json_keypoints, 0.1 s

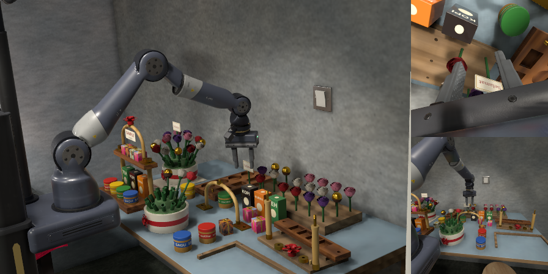R 631 -143 979, 8 4 -100, -61 79 -2, 44. Base. Camera -514 -1550 1557, 56 79 -25, 81 -59 -7
{"arm": {"points": [620.8, -148.4, 1098.2, 650.7, -168.4, 979.3, 611.2, -117.5, 978.2]}, "base": [0.0, 0.0, 0.000]}

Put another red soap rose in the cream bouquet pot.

{"arm": {"points": [655.8, -174.0, 1084.8, 687.4, -191.3, 965.9, 647.9, -140.4, 965.5]}, "base": [0.1, -0.1, 0.000]}
